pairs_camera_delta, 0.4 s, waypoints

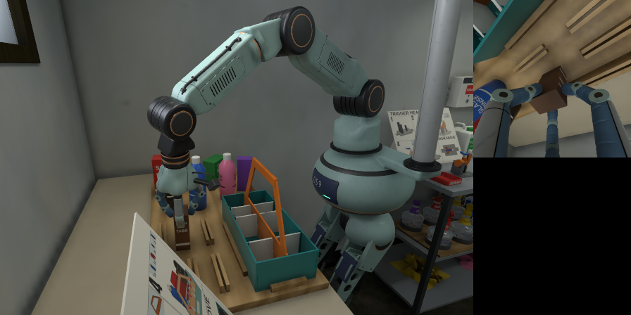R -135 141 641, -3 87 49, -77 29 -57, 36, tips 0 -27 146, 22 13 145, -23 14 145. Base. Camera 455, 0 -94 -33

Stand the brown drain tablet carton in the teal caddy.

position x=+4 y=-21 z=-5 rotation rx=+0.0 ry=+4.9 rz=+1.7 grip=-14 thumb thumb_x=+0 thumb_y=+10 thumb_z=-3 index index_x=-9 index_y=-5 index_z=-3 middle middle_x=+11 middle_y=-8 middle_z=-4 | base forward=+0 left=+0 turn_left=+0.0
